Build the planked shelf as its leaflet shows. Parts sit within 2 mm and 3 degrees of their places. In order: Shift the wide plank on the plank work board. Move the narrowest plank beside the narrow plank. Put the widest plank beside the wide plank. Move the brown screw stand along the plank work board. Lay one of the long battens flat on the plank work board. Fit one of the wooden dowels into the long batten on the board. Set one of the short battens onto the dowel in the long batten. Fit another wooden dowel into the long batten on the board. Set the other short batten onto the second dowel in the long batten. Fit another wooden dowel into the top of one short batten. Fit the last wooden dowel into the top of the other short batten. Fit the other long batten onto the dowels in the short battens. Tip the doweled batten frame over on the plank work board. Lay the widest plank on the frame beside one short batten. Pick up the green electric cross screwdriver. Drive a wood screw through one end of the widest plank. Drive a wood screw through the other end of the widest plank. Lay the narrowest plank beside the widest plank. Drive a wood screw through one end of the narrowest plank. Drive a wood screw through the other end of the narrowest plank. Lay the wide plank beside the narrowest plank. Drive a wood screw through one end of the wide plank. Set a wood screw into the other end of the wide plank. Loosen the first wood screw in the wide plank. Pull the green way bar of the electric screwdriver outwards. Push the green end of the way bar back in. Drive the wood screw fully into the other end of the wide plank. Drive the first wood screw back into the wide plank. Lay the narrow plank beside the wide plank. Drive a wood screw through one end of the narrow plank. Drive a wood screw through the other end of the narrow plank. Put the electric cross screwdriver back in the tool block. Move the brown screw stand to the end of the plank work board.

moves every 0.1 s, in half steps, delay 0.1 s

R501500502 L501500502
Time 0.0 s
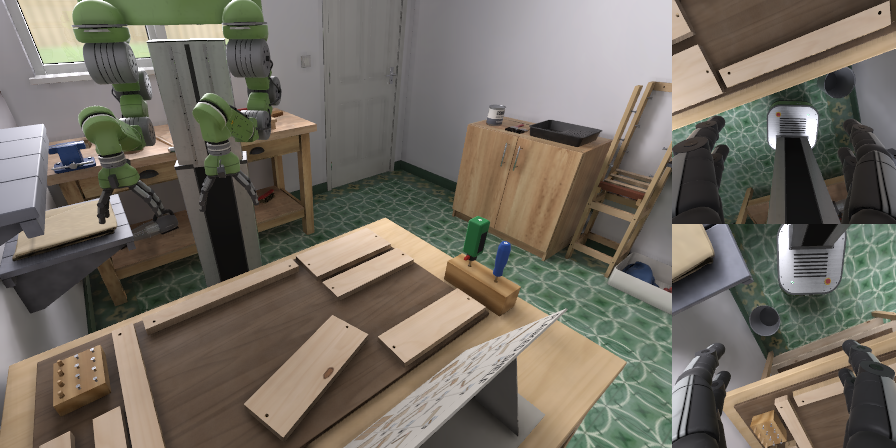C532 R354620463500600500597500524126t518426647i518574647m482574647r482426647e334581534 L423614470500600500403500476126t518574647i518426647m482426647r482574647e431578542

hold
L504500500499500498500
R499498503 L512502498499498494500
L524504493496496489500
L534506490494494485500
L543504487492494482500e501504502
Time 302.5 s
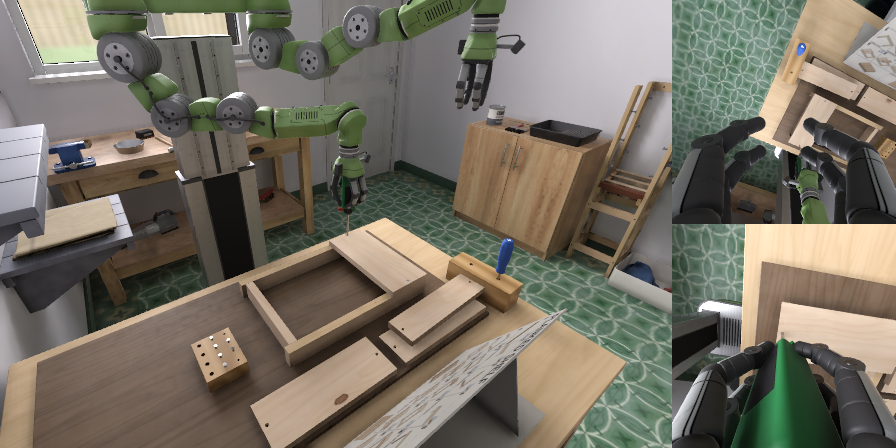C532 R510624487500600498571499430019t520483644i518518645m482517645r482483645e434556490 L585546469500600500448500414042t518529647i518471647m482471646r482528646e521506506

hold
hold
R493516499e490518499
R493496499e490516499
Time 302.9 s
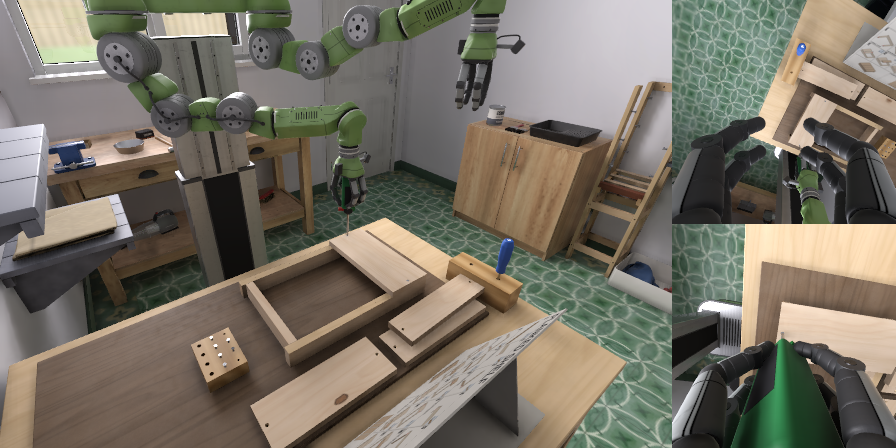C532 R510624487500600498571499430019t520483644i518518645m482517645r482483645e434556490 L585546469500600500448500414042t518529647i518471647m482471646r482528646e521506506

R490476499e487510498
R483458494499502498500
R456462479496498498500
R425482462494496497500
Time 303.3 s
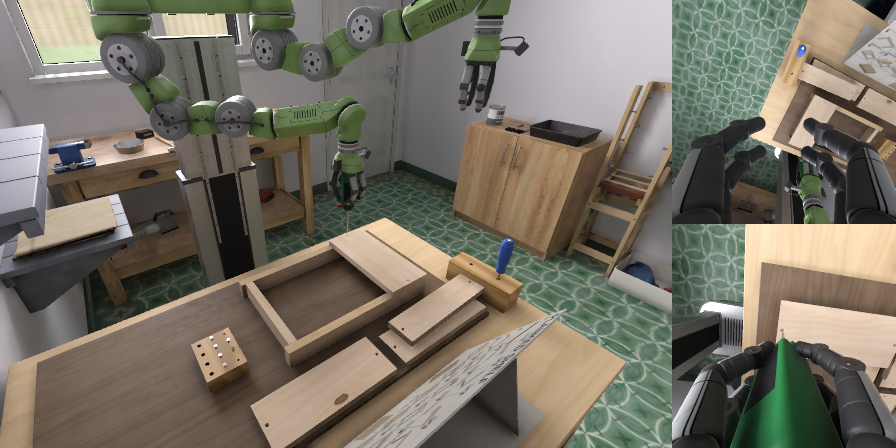C532 R509619486500600498570498429019t520483644i518518646m482516645r482483645e431558489 L586546469500600500448500414042t518529647i518471647m482471646r482528646e521506506

R404498449494494497500
R397502444493492499500
R396506442494494501500
R397506444496494500500
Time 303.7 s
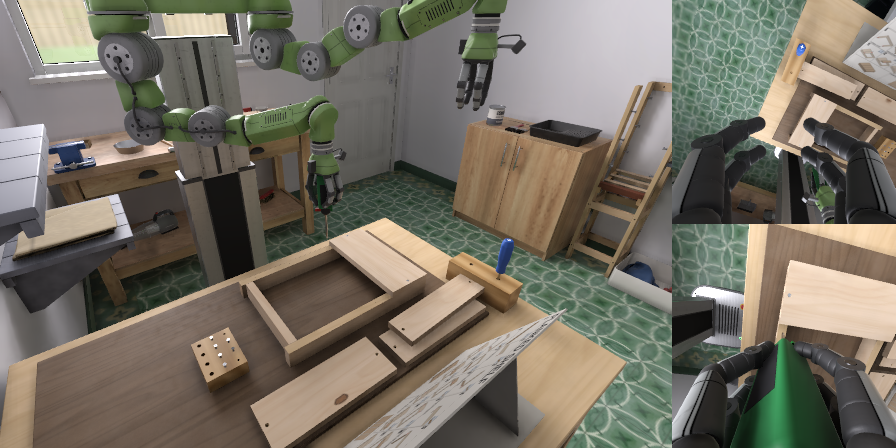C532 R490618476503600493574493433019t520483644i518518646m482516645r482483645e414564487 L585546469500600500448500414042t518529647i518471647m482471646r482528646e521506506

R397504444497494502500
R394502443499494503500
R394500443502494503500
R392498444503496505500
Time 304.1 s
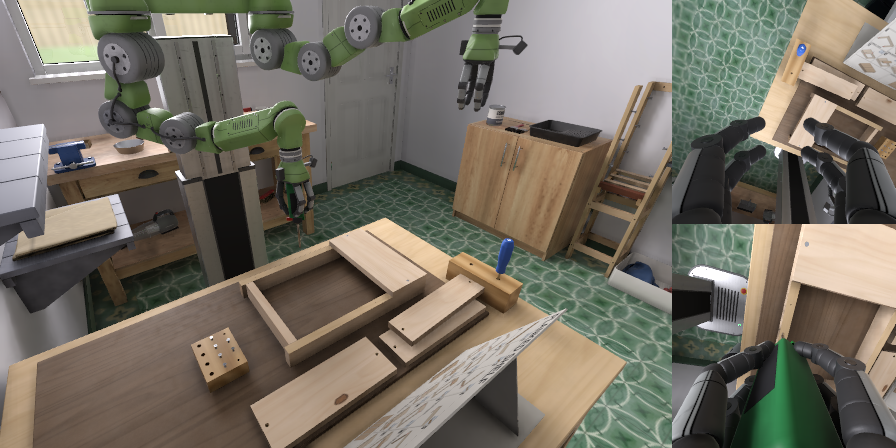C532 R469619464503600492576492436019t520483644i518518646m482516645r482483645e394568486 L586546469500600500448500414042t518529647i518471647m482471646r482528646e521506506

R392498444503496505500
R394498443506496506500
R394498443507496505500
R397498444507496505500
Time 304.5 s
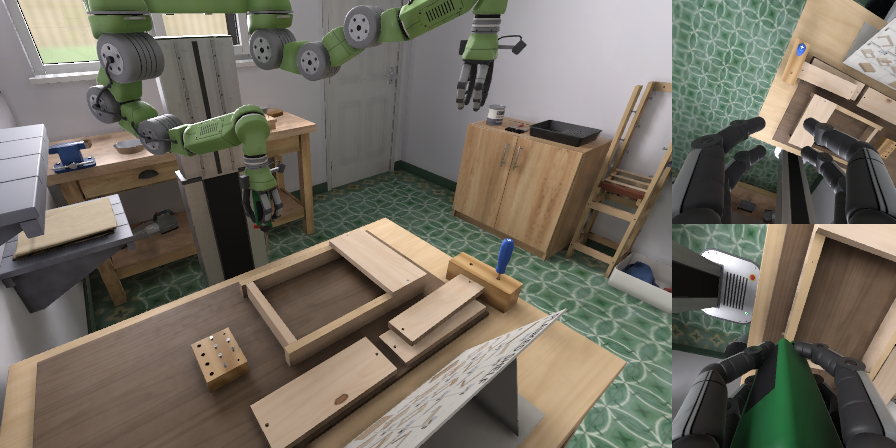C532 R448618453501600496578496438019t520483644i518518646m482516645r482483645e379569487 L585546469500600500448500414042t518529647i518471647m482471646r482528646e521506506

R405500451
R416498458502498503500
R432500470502498503500
R449500476
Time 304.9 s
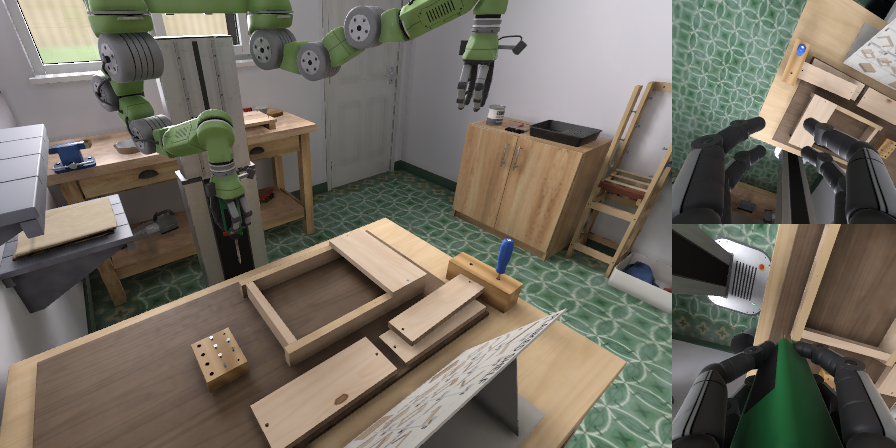C532 R430618443500600499579500439019t520483644i518518646m482516645r482483645e371570490 L585546469500600500448500414042t518529647i518471647m482471646r482528646e521506506

R470500487
hold
hold
hold
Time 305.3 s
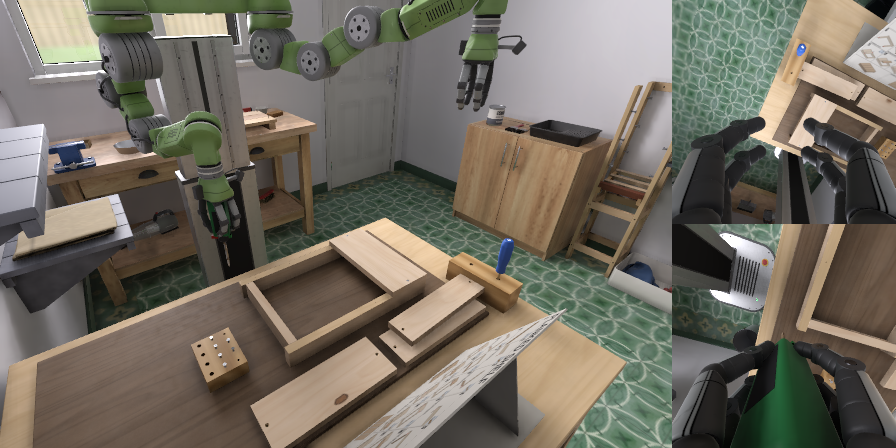C532 R425618441499600499580501440019t520484644i518518646m482516645r482483645e369571492 L585546469500600500448500414042t518529647i518471647m482471646r482528646e521506506

hold
hold
B506505500
B516514500
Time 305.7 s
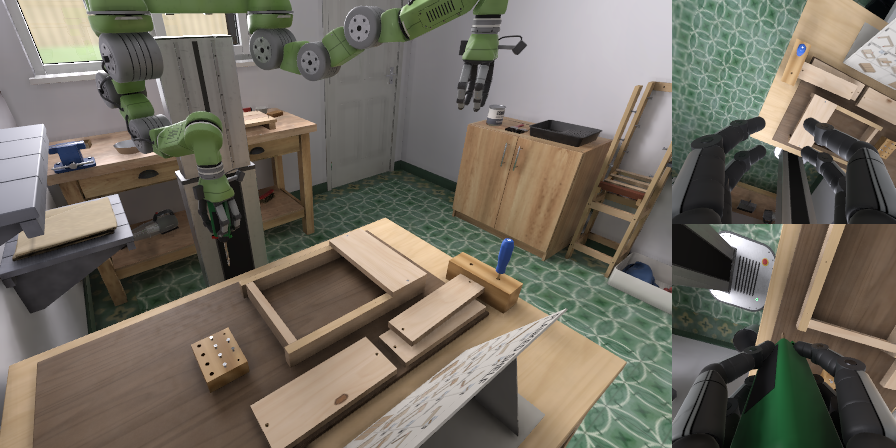C532 R425618441498600499580501440019t520483644i518518646m482516645r482483645e369571492 L585546469500600500448500414042t518529647i518471647m482471646r482528646e521506506

B528524500
B537532499
B545537499
B549540499
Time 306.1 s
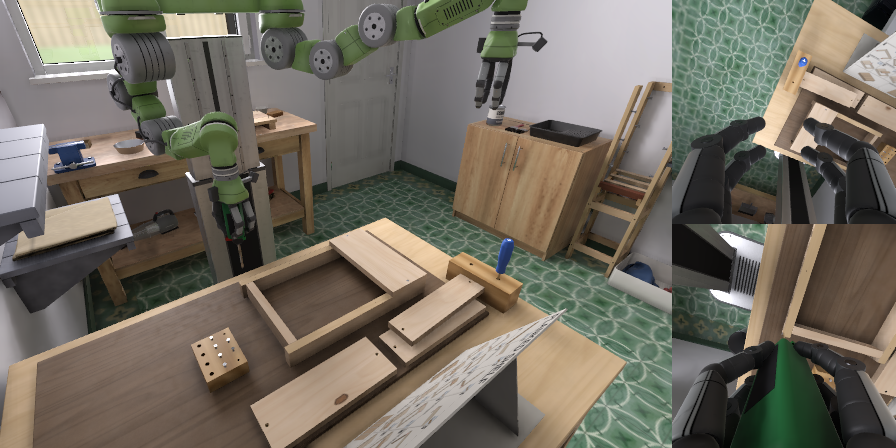C532 R439618437499600499579500439019t520483644i518518646m482516645r482483645e381571488 L598545465501600500448500414042t518529647i518471647m482471646r482528646e533506503

B548540499
B544537499
B537531499
B527523500
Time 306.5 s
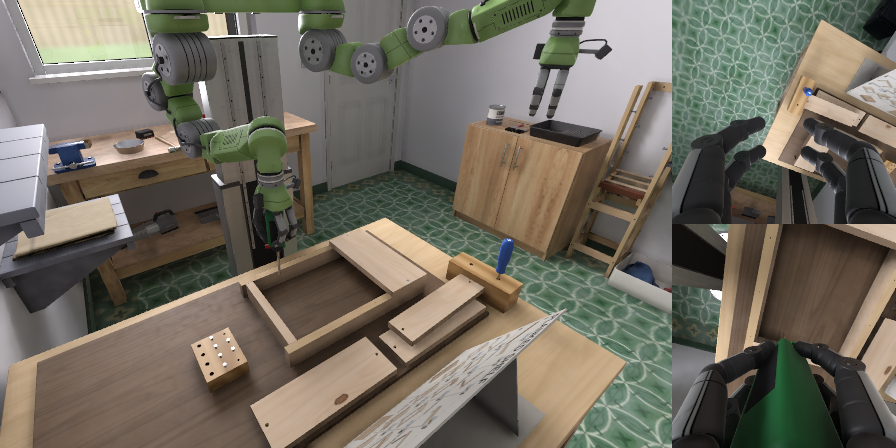C532 R465619429498600499579501439019t520484644i518518646m482516645r482483645e405571482 L626547456499600500448500415042t518529647i518471647m482471646r482528646e557506495

B515513500
hold
hold
hold
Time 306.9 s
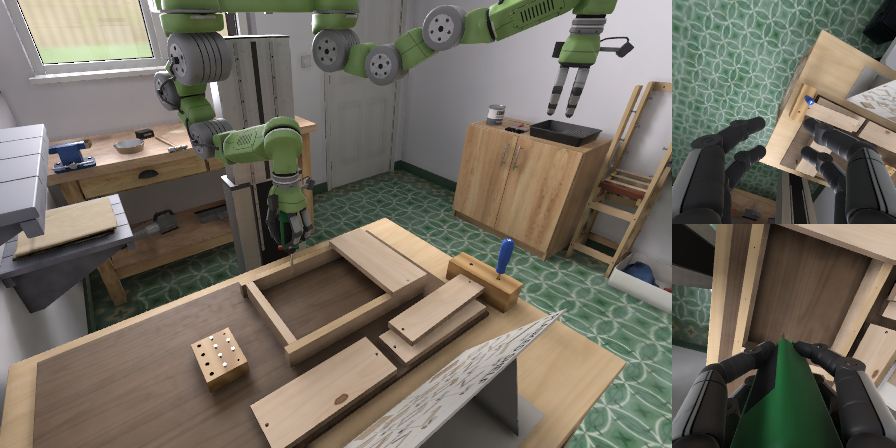C532 R471619428498600499579501439019t520484644i518518646m482516645r482483645e415570479 L632546455500600500448500415042t518529647i518471647m482471646r482528646e566506493

hold
hold
hold
hold
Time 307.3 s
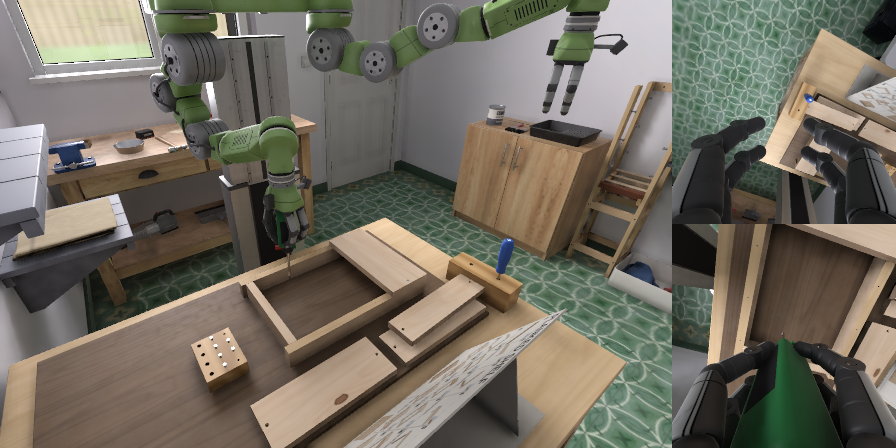C532 R470618428499600499579501439019t520484644i518518646m482516645r482483645e415571479 L630546455500600500448500415042t518529647i518471647m482471646r482528646e567506493

hold
hold
hold
L481516495t500502500i500498500m500498500r500502500
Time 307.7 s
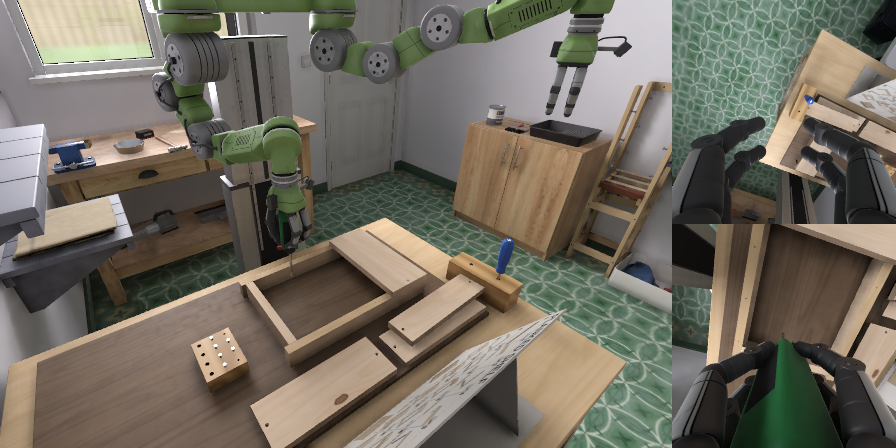C532 R471618428498600499579501439019t520484644i518518646m482516645r482483645e415571479 L631546455500600500448500415042t518529647i518471647m482471646r482528646e567506493

L471540486500502500500t500508500i500492500m500492500r500508500
L460568474500514500500t500513500i500487500m500487500r500513500
L452584468498526501500t500516500i500483500m500484500r500517500
Re502498499 L442596466498536501500t500515500i500484500m500485500r500516500e466604489
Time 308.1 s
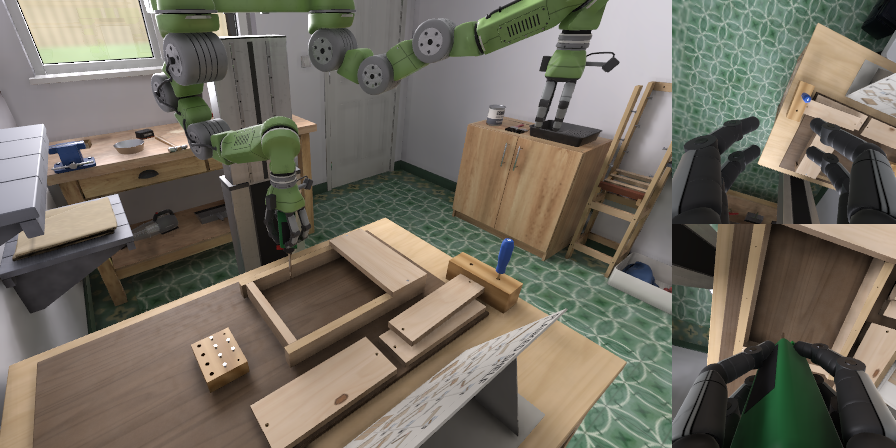C532 R471619428498600499579501439019t520484644i518518646m482516645r482483645e415571479 L625556451500600500443500418061t518539647i518462647m482462647r482538647e564513492

L437598467497544499500
L436598468497552499500
R497496502 L436600468498558501500e462588494
L437600467498562501500m500499500e460576495
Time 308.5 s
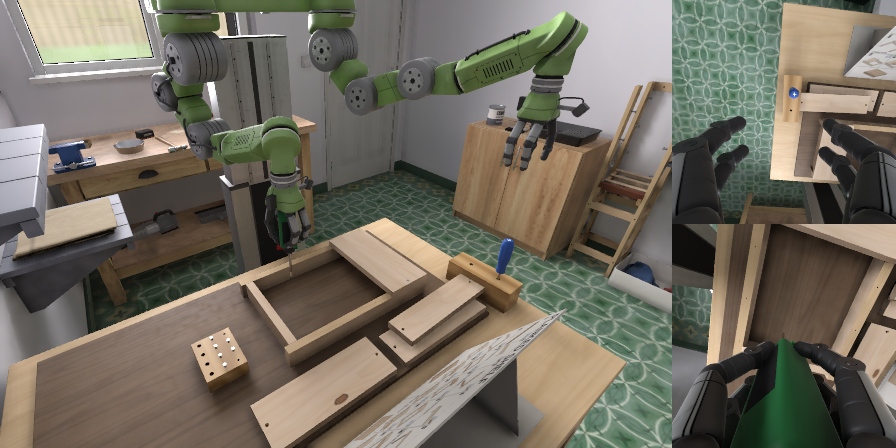C532 R471618428498600499579501439019t520484644i518518646m482516645r482483645e415570479 L614576444500600498419499441086t518551647i518449647m482450647r482551647e556535490

L440602467497564499500
L440600467497566499500
L439598466497566499500
L439598466499566498500
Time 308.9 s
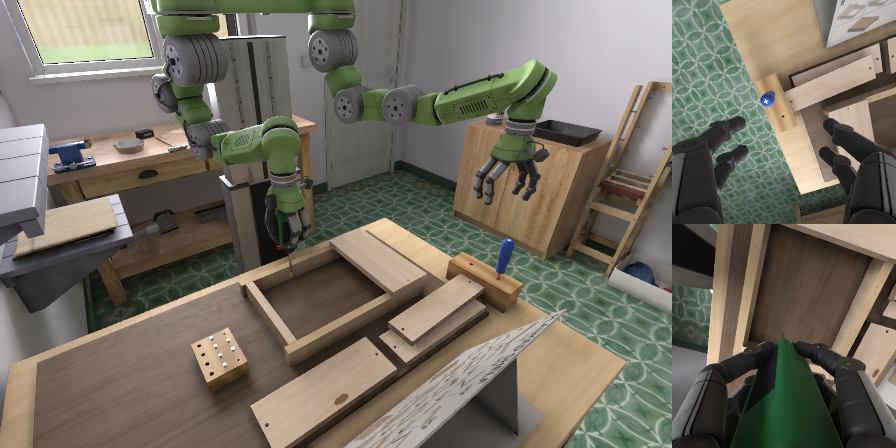C532 R471618428499600499579501439019t520484644i518518646m482516645r482483645e415571479 L602597437499600497402499483086t518551647i518449647m482450647r482551646e547552490

L439598466499568498500
L438598464501566497500
L440598463501564497500
L440598463501560497500
